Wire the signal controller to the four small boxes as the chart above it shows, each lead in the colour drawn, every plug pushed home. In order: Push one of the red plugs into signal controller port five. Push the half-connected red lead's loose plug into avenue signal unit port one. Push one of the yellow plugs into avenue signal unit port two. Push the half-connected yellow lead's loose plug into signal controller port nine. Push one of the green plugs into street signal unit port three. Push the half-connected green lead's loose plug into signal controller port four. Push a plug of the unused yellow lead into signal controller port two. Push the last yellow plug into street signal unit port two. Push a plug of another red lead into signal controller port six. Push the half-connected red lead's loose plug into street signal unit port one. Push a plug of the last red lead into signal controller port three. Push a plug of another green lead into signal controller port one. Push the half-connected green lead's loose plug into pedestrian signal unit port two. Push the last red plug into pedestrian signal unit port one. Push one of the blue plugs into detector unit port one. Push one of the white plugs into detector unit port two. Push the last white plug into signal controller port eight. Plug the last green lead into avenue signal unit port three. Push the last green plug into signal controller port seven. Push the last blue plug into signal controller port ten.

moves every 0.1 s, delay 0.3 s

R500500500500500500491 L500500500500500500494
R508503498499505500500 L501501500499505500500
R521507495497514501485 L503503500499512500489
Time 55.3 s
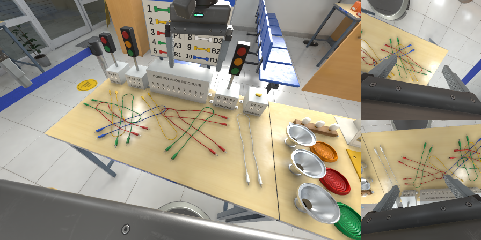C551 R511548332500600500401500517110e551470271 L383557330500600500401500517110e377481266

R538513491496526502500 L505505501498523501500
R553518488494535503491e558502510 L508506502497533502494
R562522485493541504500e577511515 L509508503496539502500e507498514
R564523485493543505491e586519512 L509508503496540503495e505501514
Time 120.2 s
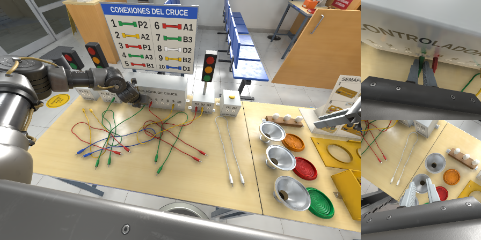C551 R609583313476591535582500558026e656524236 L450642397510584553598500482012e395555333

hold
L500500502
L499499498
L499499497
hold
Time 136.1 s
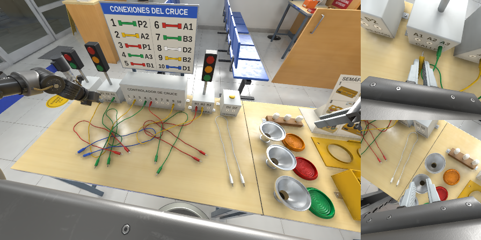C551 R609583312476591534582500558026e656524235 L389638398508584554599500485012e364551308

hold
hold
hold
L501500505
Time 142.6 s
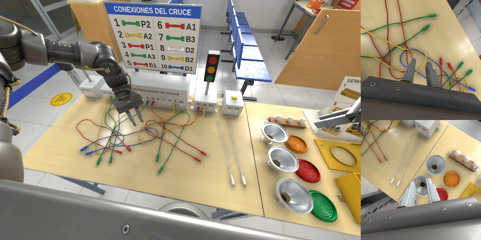C551 R609583313476591535582500558026e655524239 L453625346526589463418500442025e394531329

B500500531
hold
R503500498 L503499500
hold
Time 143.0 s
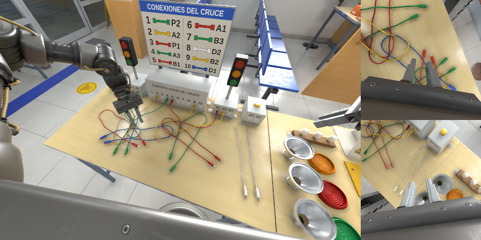C551 R609583313476591534582500558026e656524236 L454626345526589463418500442025e396531329

hold
hold
L499511500
L499523500
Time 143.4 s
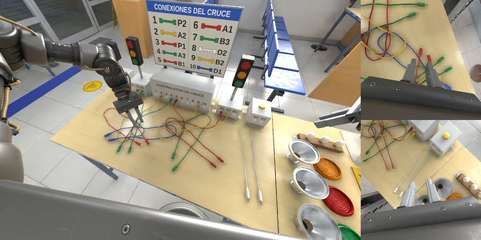C551 R609583312476591534582500558026e655524235 L453625346526589463418500442025e396531331

L499534499
L499536499
L499532499
L499523500
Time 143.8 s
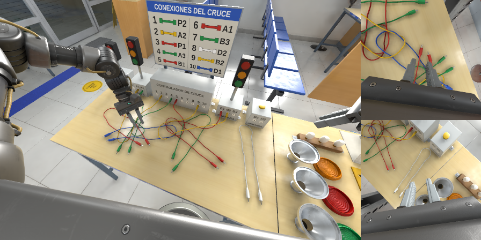C551 R609583312476591535582500558026e656524235 L453631346526589463418500442025e398536332

L499511500
hold
hold
L500500500
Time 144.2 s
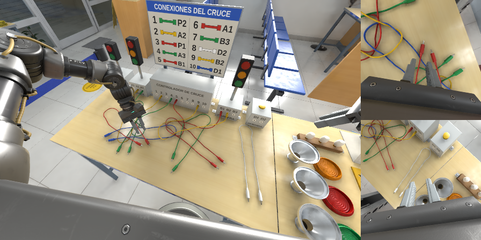C551 R609583312476591534582500558026e656524235 L453643345526589463418500442025e399542334

hold
L503502496501500500500
L508505489503500502500
L513510483505499503500
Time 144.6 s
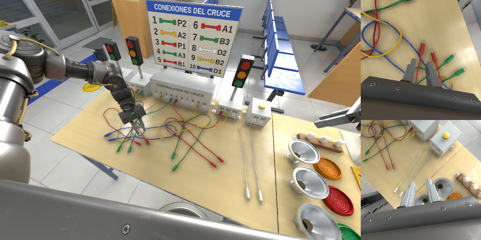C551 R609583312476591534582500558026e656524235 L453643345526589463418500442025e399542334

L516515480505499504500
L513518482504500503500
L507518490502500502500
L502513497
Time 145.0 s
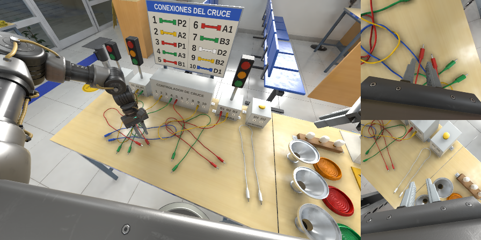C551 R609583312476591534582500558026e656524235 L457647340523592468419500441025e399544334

L500507500
hold
hold
L500500500501500500475
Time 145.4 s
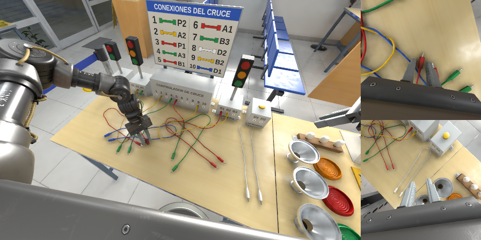C551 R609583312476591534582500558026e656524235 L459652337522593470419500441024e401548335

hold
L500500500500500500500
hold
hold
